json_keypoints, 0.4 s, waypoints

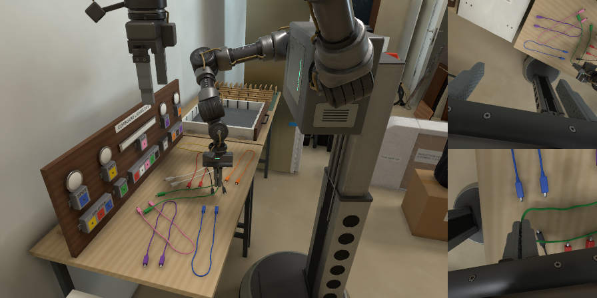R 382 27 908, 0 23 -97, 100 -2 0, 2. L 481 400 1400, 0 0 -100, 0 -100 0, 110. Base. Camera 339 948 1572, 2 -87 -49, -100 -2 0
{"right": {"points": [381.4, -0.4, 1024.9, 370.6, 27.6, 908.2, 392.4, 27.2, 908.1]}, "left": {"points": [481.1, 399.6, 1520.1, 481.0, 334.6, 1400.1, 481.0, 464.6, 1400.1]}, "base": [0.0, 0.0, 0.000]}

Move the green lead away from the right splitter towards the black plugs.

{"right": {"points": [329.1, 13.0, 975.1, 318.4, 34.9, 857.2, 338.4, 35.2, 857.1]}, "left": {"points": [481.0, 399.7, 1520.0, 480.9, 334.7, 1400.1, 481.0, 464.7, 1400.0]}, "base": [0.1, 0.0, 0.000]}
